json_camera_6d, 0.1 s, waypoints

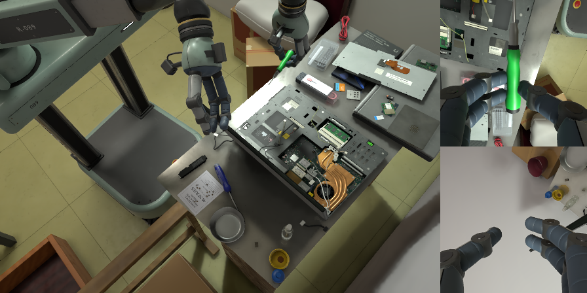R -14 -40 581, 17 98 10, 43 -16 89, 26, tips 0 -22 146, 12 21 147, -12 21 147. L 173 -233 850, 10 48 87, -80 -48 36, 9, tips 0 12 145, 12 -14 146, -12 -14 146. Camera 828, -10 -48 -87
{"right": {"position": [-0.014, -0.040, 0.581], "rotation": [-0.887, 0.111, 0.448, 0.429, -0.163, 0.889], "gripper": 0.026, "thumb": [0.000, -0.022, 0.146], "index": [0.012, 0.021, 0.147], "middle": [-0.012, 0.021, 0.147]}, "left": {"position": [0.173, -0.233, 0.850], "rotation": [-0.588, 0.736, -0.335, -0.803, -0.479, 0.356], "gripper": 0.009, "thumb": [0.000, 0.012, 0.145], "index": [0.012, -0.014, 0.146], "middle": [-0.012, -0.014, 0.146]}}

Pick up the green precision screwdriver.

{"right": {"position": [0.021, -0.083, 0.592], "rotation": [-0.873, 0.368, 0.319, 0.342, -0.001, 0.940], "gripper": 0.026, "thumb": [0.000, -0.023, 0.146], "index": [0.012, 0.021, 0.147], "middle": [-0.012, 0.021, 0.147]}, "left": {"position": [0.189, -0.236, 0.788], "rotation": [-0.538, 0.764, -0.356, -0.837, -0.433, 0.334], "gripper": 0.000, "thumb": [0.000, -0.003, 0.138], "index": [0.012, -0.001, 0.142], "middle": [-0.012, -0.002, 0.142]}}
